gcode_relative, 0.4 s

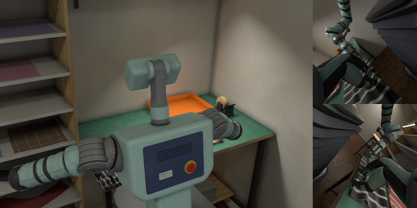R 336 -99 16, 0 15 -99, 1 99 15, 21, tips 12 22 104, 17 54 104, 4 57 105. L 322 53 17, 0 -15 -99, 1 99 -15, 30, tips 13 -18 105, 18 -61 105, 3 -61 106. Base. Camera -853 535 1013, 78 -44 -44, -48 -88 2

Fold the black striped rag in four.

T1 G91 G1 X-0.1 Y0.0 Z5.3 A0.0 B0.0 C0.0 S32.3
T1 M100 (thumb) 0.0 -5.1 0.9
T1 M100 (index) 0.0 7.5 1.0
T1 M100 (middle) 0.0 4.9 0.5
T2 G91 G1 X0.0 Y0.1 Z4.9 A0.0 B0.0 C0.0 S40.5
T2 M100 (thumb) -0.8 4.2 -1.0
T2 M100 (index) -0.1 -2.5 0.2
T2 M100 (middle) 0.0 -2.5 0.0
